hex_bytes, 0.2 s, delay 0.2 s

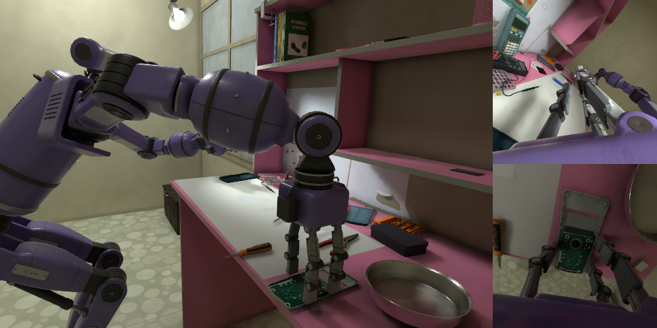R 113 297 467, 0 100 0, 50 0 -87, 66. L -33 173 1137, 60 -5 -80, -42 -87 -27, 17. Camera 328, 0 21 98, 100 -2 0

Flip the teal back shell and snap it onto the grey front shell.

7F77F37448008008005FB800800800800800800DDF
